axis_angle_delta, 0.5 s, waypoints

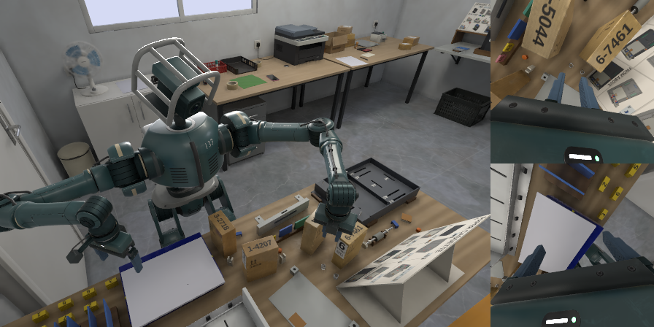R 295 -313 987, 0 0 -100, -76 -65 0, 110. L 525 280 962, -7 13 -99, 85 53 1, 28. Base. Camera 865 -221 1673, -69 39 -61, 51 86 -2

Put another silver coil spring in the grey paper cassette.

right position: 0.0 0.0 0.0
left position: 0.7 -0.6 -12.6; rotation: -0.02 -0.06 -1.00 1.8
base: 0.0 0.0 0.0
